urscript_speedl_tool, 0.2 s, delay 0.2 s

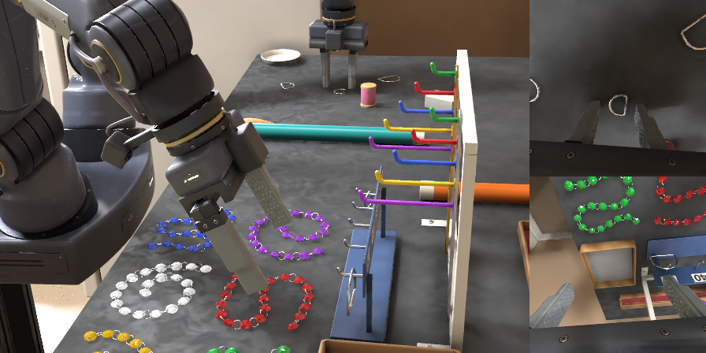R -17 380 645, 44 89 -9, 21 0 98, 110. L 127 521 1522, 0 100 0, 95 0 -32, 42. Camera 1395, -2 43 90, 100 5 0

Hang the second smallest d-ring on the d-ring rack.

speedl(in_tool([0.000, 0.000, 0.000, 0.00, 0.00, 0.00]), a=5) # right
rq_move(1) # right
speedl(in_tool([0.000, 0.000, 0.010, 0.00, 0.00, 0.00]), a=5) # left
rq_move(158) # left
